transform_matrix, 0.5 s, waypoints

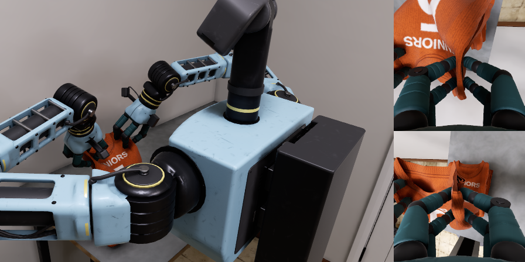R 436 -48 269, 36 34 -87, 13 -94 -31, 0, tips 19 -10 129, 19 6 128, -19 8 128, -19 -9 129. L 438 73 269, 36 -34 -87, 13 94 -31, 2, tips 18 11 129, 19 -8 129, -19 -8 128, -19 11 130. Base. Camera -217 526 747, 51 -73 -45, -79 -60 8
right matrix: 0.925 0.130 0.356 0.436 0.001 -0.940 0.340 -0.048 0.379 -0.315 -0.870 0.269; gripper: 0.000; thumb: 0.019 -0.010 0.129; index: 0.019 0.006 0.128; middle: -0.019 0.008 0.128; ring: -0.019 -0.009 0.129
left matrix: -0.926 0.127 0.355 0.438 0.001 0.942 -0.336 0.073 -0.377 -0.311 -0.872 0.269; gripper: 0.002; thumb: 0.018 0.011 0.129; index: 0.019 -0.008 0.129; middle: -0.019 -0.008 0.128; ring: -0.019 0.011 0.130
base: 0.000 0.000 0.000

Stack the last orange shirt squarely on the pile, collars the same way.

right matrix: 0.922 0.133 0.364 0.421 0.000 -0.940 0.342 -0.062 0.388 -0.315 -0.866 0.217; thumb: 0.019 0.013 0.115; index: 0.019 -0.025 0.104; middle: -0.019 -0.025 0.104; ring: -0.019 0.025 0.103
left matrix: -0.922 0.132 0.365 0.423 -0.001 0.940 -0.342 0.060 -0.388 -0.315 -0.866 0.218; gripper: 0.000; thumb: 0.019 -0.012 0.115; index: 0.019 0.026 0.103; middle: -0.019 0.025 0.103; ring: -0.019 -0.026 0.103
